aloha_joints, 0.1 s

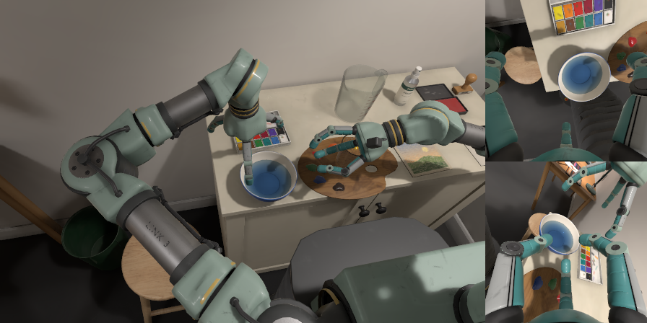R joints 63 46 -64 127 -104 48 -122, 413 8 956, 10 90 -42, 99 -5 12, 48, tips 0 -33 147, 27 16 147, -28 16 147. L joints 95 43 -79 114 -125 117 -35, 470 174 961, 12 -8 -99, 37 -92 12, 142, tips 0 97 137, 84 -48 137, -84 -48 137. Torso joints 281. Camera 24 279 1563, 55 -12 -83, -19 -98 2
[1.652, 0.746, -1.373, 1.984, -2.184, 2.038, -0.617, 1.00, 0.000, 0.097, 0.137, 0.084, -0.048, 0.137, -0.084, -0.048, 0.137, 1.092, 0.795, -1.123, 2.218, -1.808, 0.837, -2.136, 0.34, 0.000, -0.033, 0.147, 0.027, 0.016, 0.147, -0.028, 0.016, 0.147, 0.281]

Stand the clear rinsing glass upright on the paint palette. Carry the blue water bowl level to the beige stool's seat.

[1.622, 0.604, -1.402, 1.980, -2.203, 2.121, -0.391, 1.00, 0.000, 0.097, 0.138, 0.084, -0.048, 0.137, -0.084, -0.048, 0.137, 1.124, 0.737, -1.214, 2.119, -1.710, 0.958, -2.327, 0.34, 0.000, -0.032, 0.147, 0.028, 0.016, 0.147, -0.028, 0.016, 0.147, 0.281]
